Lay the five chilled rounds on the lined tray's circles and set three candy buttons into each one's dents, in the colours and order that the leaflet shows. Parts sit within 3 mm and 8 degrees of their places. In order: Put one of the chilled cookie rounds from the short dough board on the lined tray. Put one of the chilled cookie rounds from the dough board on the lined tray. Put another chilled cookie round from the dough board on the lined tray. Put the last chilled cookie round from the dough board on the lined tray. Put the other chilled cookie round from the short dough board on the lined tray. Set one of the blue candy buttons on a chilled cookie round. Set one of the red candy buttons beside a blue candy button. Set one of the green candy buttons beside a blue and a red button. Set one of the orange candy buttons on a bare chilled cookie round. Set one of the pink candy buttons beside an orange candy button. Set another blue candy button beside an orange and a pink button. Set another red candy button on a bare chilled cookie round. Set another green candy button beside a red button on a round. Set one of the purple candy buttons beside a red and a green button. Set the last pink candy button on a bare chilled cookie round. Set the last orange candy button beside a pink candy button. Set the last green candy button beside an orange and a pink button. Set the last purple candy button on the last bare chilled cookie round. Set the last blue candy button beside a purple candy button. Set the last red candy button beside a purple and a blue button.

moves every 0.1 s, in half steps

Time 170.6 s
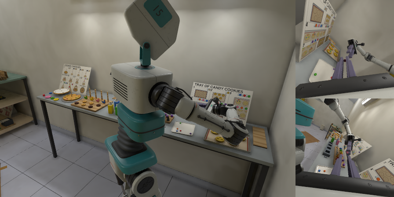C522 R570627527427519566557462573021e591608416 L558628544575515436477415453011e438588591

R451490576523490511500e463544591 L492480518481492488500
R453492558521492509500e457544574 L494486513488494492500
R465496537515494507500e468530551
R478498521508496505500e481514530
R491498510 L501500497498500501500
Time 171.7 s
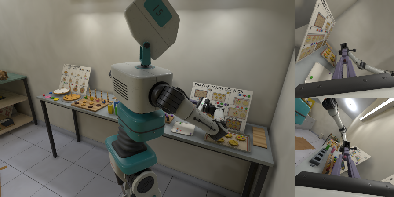C522 R558625544420499561554453570021e582616435 L556624547579501439472411463011e436588590

R495500508
R492500507
R491498505
R493500505
R497500503
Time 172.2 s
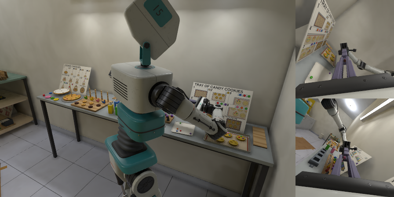C522 R556625546420499561554453570021e581616436 L556624547579501439472411463011e436588590

hold
R500500500500500500489
R500500500
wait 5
R500500500500500500497
hold
hold
L500500500500500500510
hold
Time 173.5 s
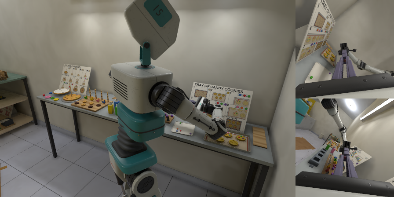C522 R556625546420499560554453570011e581616436 L556624547579501439472411463011e436588590

hold
hold
hold
hold
R505500496 L491500505
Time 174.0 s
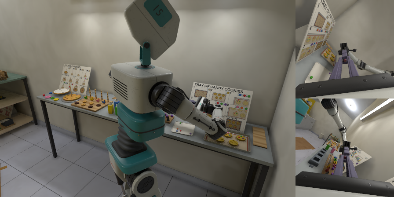C522 R556625546420499560554453570011e581616436 L556624547579501439472411463021e436588590

R514500491 L475500514
R525502482497500497500 L451500518
R533506473491500488500 L429500516
R540512464486500480500 L412500509
R547518459479500474500 L398500502
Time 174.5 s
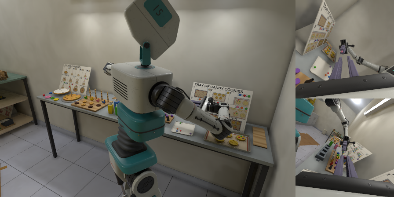C522 R564626539421513560549454574011e585613431 L538624551580501440473411462021e426579588

R550520458478500470500 L392500496
R550520456477498468500 L390498492
R551522453475498469500e533444473 L398500489
R551522453475500469500 L410500493e475458479
R551524453477500468500 L430500496e481468484
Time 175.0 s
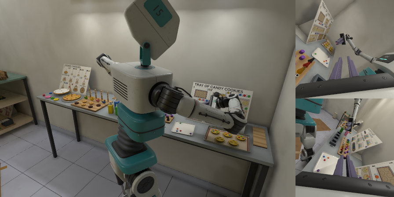C522 R577632528429544554537458583011e594599423 L513624549580501440473411462021e417561582

R551526453477498468500 L454500498
R553526454475498469500 L476502498
R551526453476500470500 L491500499
R551528453478500470500
R552530451477500468500 L500500500
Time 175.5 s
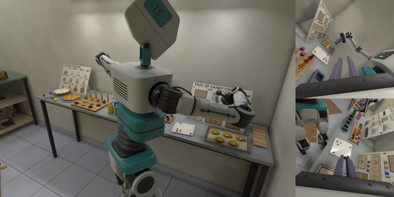C522 R591639515446573541526468591011e597589418 L506624549579501439472411463021e416558581

R551532453475498469500
R549532454475498469500
R547534455475500469500
R548538457477500468500
R546544457477500468500e503482503
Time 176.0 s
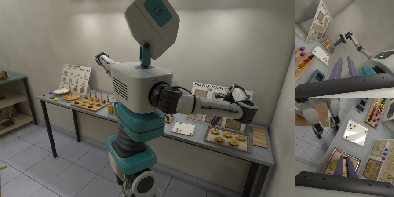C522 R604648502471593522517483597011e599583417 L506624549579501439472411463021e416559581

R543548460477500468500e503486507
R535548468478498470500e501494515
R526546478479498474500e500498522
R516536486483500478500
R508524493490500485500
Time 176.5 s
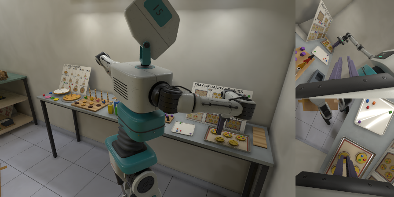C522 R613661494496600503514498599011e599582420 L506624549579501439472411463021e416558581

R503514497495500491500
hold
hold
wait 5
R501516497
R500528496
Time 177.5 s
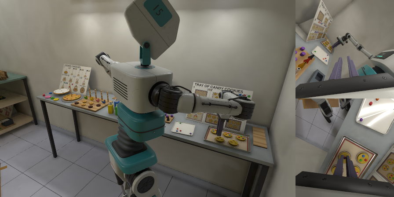C522 R613664494500600500514500599011e599582421 L506624549579501439472411463021e416559581

R499530496
R498524501
R500516500499500498500
R500510500499500498507
hold
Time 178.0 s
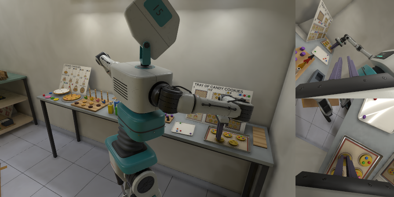C522 R613669493500600500514500599011e598585422 L506624549579501439472411463021e416559581

hold
hold
hold
hold
R500492500
R498482501
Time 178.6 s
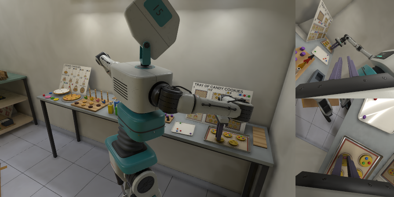C522 R613669493500600500514500599018e598585422 L506624549579501439472411463021e416559581

R488472507
R472468517500502500500
R453470528500504500500
R435476537e499486532
R421484545500502500500
